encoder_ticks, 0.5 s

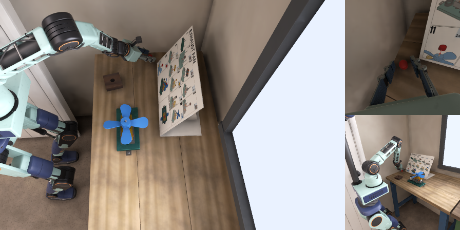R joints -6 59 33 101 30 -28 128, 626 360 27, 63 38 -68, 52 -86 0, 50. Torso joints 355. Base. Camera 568 -545 1058, 12 46 -88, 99 -11 8
1979,2725,2419,3199,2384,1730,3508,50,355,0,0,2048

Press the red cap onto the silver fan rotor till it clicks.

1979,2725,2419,3200,2383,1730,3508,13,355,0,0,2048
